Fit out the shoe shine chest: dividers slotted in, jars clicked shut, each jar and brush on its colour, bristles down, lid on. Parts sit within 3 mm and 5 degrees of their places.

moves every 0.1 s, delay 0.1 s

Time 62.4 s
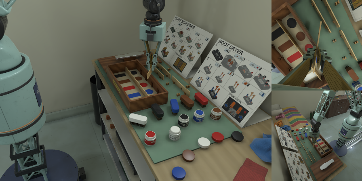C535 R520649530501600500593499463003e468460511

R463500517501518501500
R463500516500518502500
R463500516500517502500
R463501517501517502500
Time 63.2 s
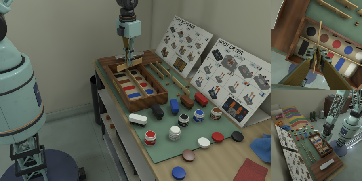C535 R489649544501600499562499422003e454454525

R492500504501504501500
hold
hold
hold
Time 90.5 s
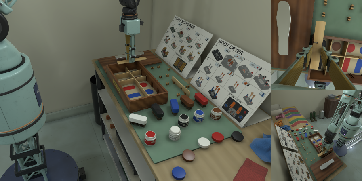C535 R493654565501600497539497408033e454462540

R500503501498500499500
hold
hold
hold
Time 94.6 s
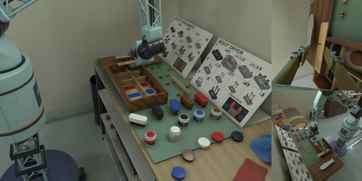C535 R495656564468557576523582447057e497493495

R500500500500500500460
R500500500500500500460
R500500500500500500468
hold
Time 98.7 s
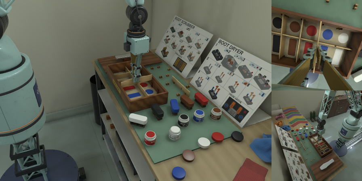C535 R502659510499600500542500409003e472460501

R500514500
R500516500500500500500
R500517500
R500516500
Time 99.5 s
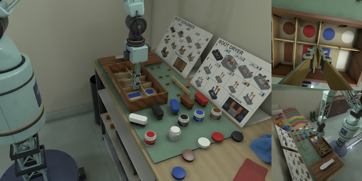C535 R502669510500600500539500408003e478469503

R500501500500500501518
hold
hold
R500500500499500500500
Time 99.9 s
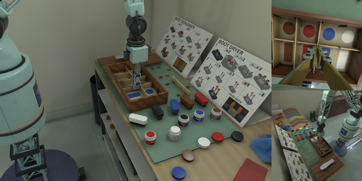C535 R502669510500600500539500408015e479469503

hold
hold
hold
hold
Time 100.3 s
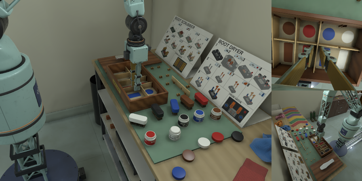C535 R502669510500600499539499408024e478469504

R500490500
R501479500500501500500
R503471500500506500500
R508472501500511500500
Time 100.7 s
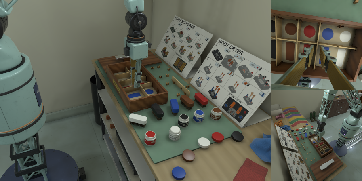C535 R502661510500600499536499407024e473462502

R516477503500515500500
R523484504500518501500
R527490505500519501500
R528493505500518500500
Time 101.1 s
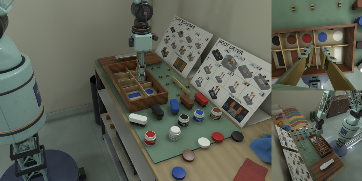C535 R511653512499600499511500401024e470459500

R528495505500518499500
R529496505500519499500
R529497505500518499500
R528498506500518499500
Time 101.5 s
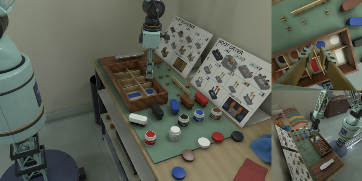C535 R524651514499600499483499402024e473461500

R528500505500518499500
R529500505500518499500
R529500505501518498500
R529500505501518498500
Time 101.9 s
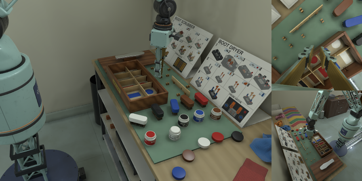C535 R536651516499600499456499410024e477466500

R529501505500519498500
R528501505500518499500
R528502506500518499500
R529503505500518499500
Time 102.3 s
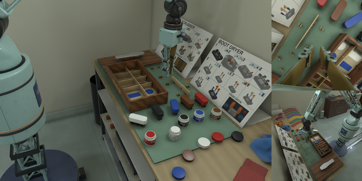C535 R549651519498600499432498426024e482472501

R528505505500518498500
R527507504500518498500
R526510504501518498500
R523513504501517498500
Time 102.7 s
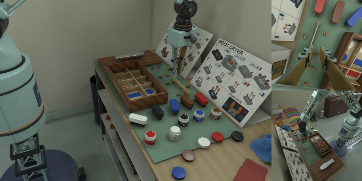C535 R561654521499600500415499448024e487480502

R515514503500513498500
R506511502500509499500
R502506500
hold
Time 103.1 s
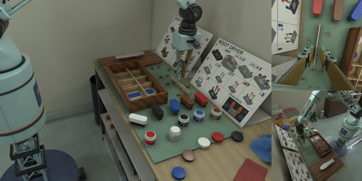C535 R565659522499600500408499461024e491485502

hold
R499500501500500499500
hold
hold
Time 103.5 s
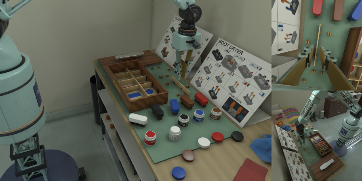C535 R565659522500600500408500461024e490485502

R500506500
R499514500
R499522500
R499525500
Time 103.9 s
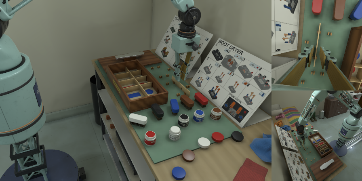C535 R565664522499600500408499461024e492488503

R500522501
R500515500
R500507500
hold
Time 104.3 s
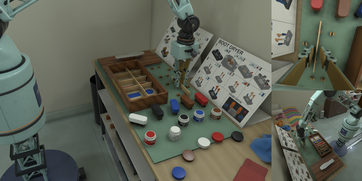C535 R565671522500600500408499461024e495493504

hold
R500500500500500500476
hold
hold
hold
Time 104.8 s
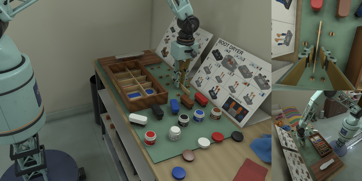C535 R565671522500600500408500461014e495493504

hold
hold
hold
hold
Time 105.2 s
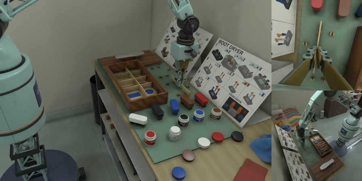C535 R565671522500600500408500461003e495493504

R500491500500499500500
R499481500500496500500
R496472498500490500500
R492471496500484500500
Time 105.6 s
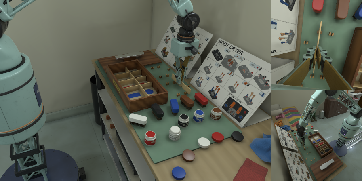C535 R564664522500600500411500454003e492488503

R487471493500482500500
R481474490500482501500
R476480487500482502500
R473485486499482502500
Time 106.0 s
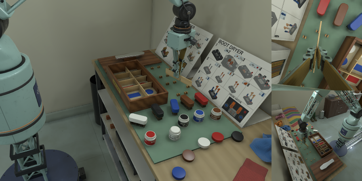C535 R556653518501600500427501432003e485475500

R471490485499482501500
R470492485499482501500
R470496485500482502500
R469498484499482502500
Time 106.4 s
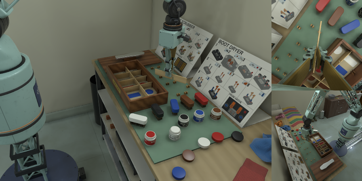C535 R543650511501600501449501414003e479466496

R470499484499482502500
R469499484499482501500
R470500484500482501500
R469500484500482501500
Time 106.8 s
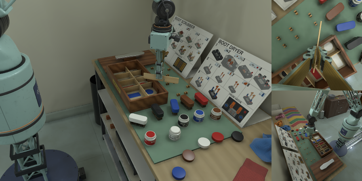C535 R530649504502600501475501403003e474460492

R469500484499482502500
R469500484499482502500
R470500484499483502500
R472501485499484501500
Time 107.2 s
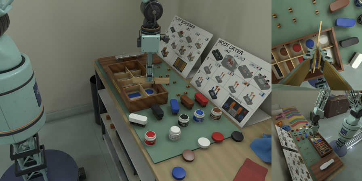C535 R516649497501600501502501400003e470456488

R478500489499487501500
R485499493499491501500
R493500496
hold
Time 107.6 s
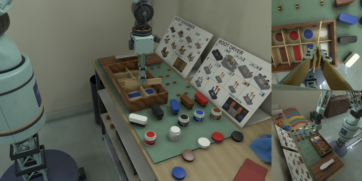C535 R509649493501600500516500401003e468454486

R500500500500500501500
R500500501
hold
R500501500
R499503500
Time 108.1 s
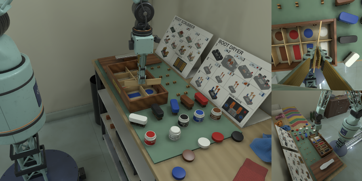C535 R509649493500600500516500401003e469454486

R499506501
R500511501
R500514500500499500500
R500514500500494500500
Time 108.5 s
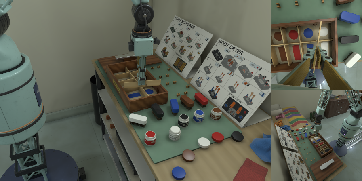C535 R509653493500600500516500401003e472457487

R500511499500488500500
R500510499500485500500
R501510499500485500500
R501512500500491499500
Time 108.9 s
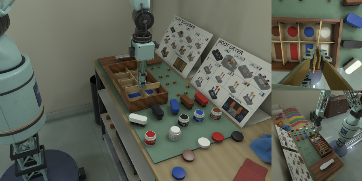C535 R509658493500600500534500406003e475461487

R500514500
R499516500
R500517500500500501500
R501516500
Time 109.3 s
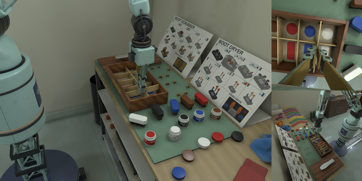C535 R509664493500600500539500408003e480467488

R500512500
R499506500
hold
R500501500
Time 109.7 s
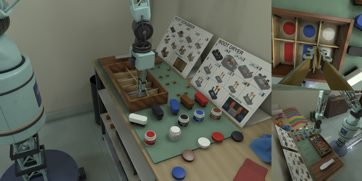C535 R509669493500600500539500408003e482469488

hold
R500501500500500500518
hold
R500500500
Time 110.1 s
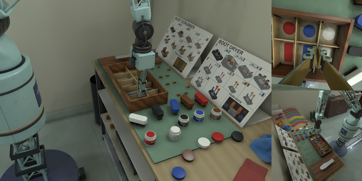C535 R509669493499600500539500408003e482469489

hold
hold
hold
hold
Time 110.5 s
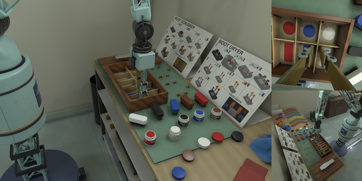C535 R509669493500600500539500408024e482469488

hold
R500490500500500500540
R500478499500500500540
R501464496500500500540
R503459490500500500539
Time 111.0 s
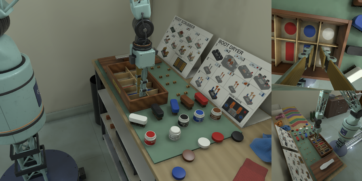C535 R509662493500600500539500408032e476462487

R507468474
R512484459
R516496450
R515499449
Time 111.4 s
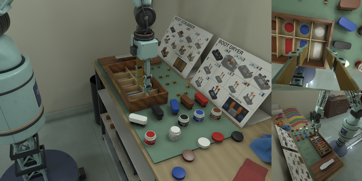C535 R513651480500600500539500408065e472456474

R515500448
R515501448
R515501448
R514501449
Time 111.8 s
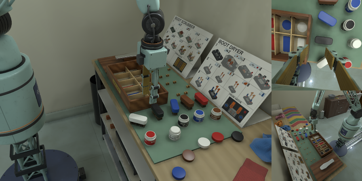C535 R520651457499600501539502408065e474458457

R515501448
R515501448
R515500449
R515500449
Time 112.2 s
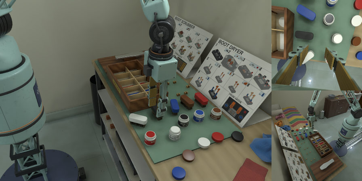C535 R526651435499600502539502408065e474461442

R515501448
R515501448
R515501449
R515501449
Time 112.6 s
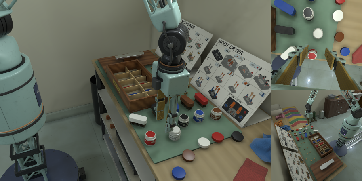C535 R533651413499600502539502408065e475466428

R515504448
R514506449
R514511452
R513515456
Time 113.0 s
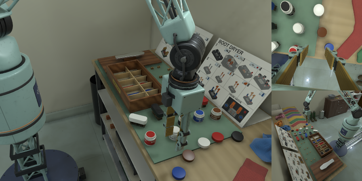C535 R539652391499600502539502408065e476474415

R509518469
R505518484
R502511495
R501504499
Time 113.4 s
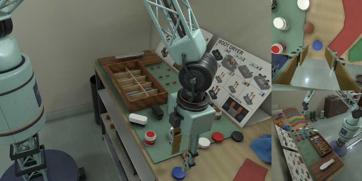C535 R542659379499600501539502408065e479481409

hold
hold
R501508501
R501517502
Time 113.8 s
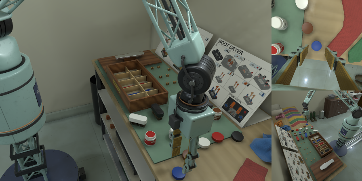C535 R542660379500600500539500408065e479481409

R501528501
R500533500
R500528500500500499500
R500520500
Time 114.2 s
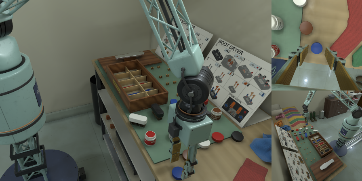C535 R543672380499600500539501408065e484490407

R499509500
R500503500
hold
hold
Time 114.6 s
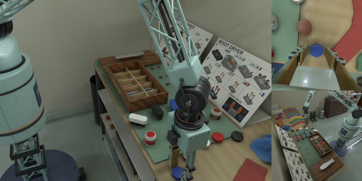C535 R542676380500600500539500408065e485491407

R500500500500500500460
R500500500500500500460
R500500500500500500460
R500500500500500500460
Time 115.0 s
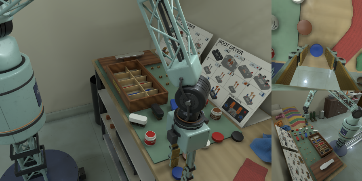C535 R543676380500600500539500408058e485491407

R500500500500500500460
R500500500500500500490
R500500500500500500490
R500500500500500500490
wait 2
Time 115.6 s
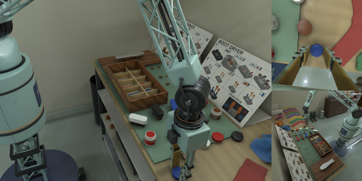C535 R543676380500600500539500408048e485491407

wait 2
R500489501
R501477504
R507467515
R516467528
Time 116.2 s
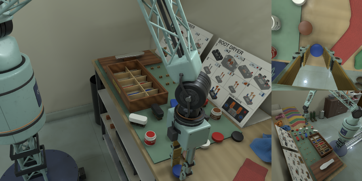C535 R543669381501600500539500408048e482485410

R521472539
R525480545
R526487547
R526491548
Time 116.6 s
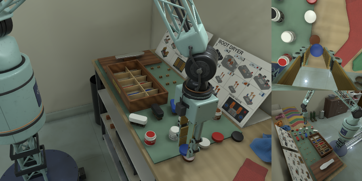C535 R552658398500600499539499408048e485480425

R526493549
R526495549
R525497549
R526498549
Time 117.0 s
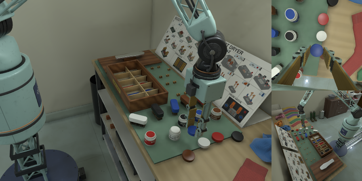C535 R564655420499600499539499408048e490481439

R526500548
R526501548
R526501548
R524500546
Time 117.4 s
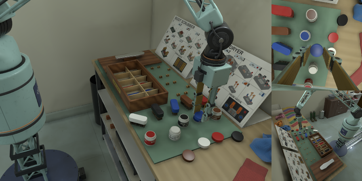C535 R575655441499600499539500408048e495486453

R519500536
R513500524
R506500512
R501500503
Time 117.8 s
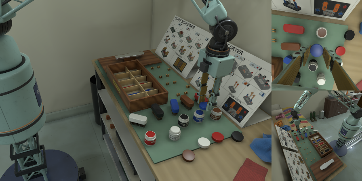C535 R582655455499600499539499408048e497489461

hold
hold
R492503496
R484507493
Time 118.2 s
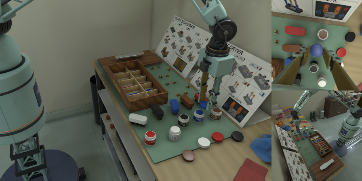C535 R582655455500600500539500408048e497488460

R486514493
R492521496
R497522499
R499515500
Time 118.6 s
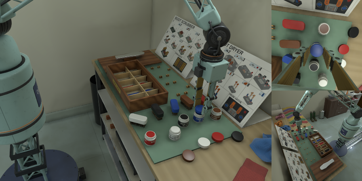C535 R577662453500600500539500408048e498491458

R499511500
R500512500
hold
R500510500
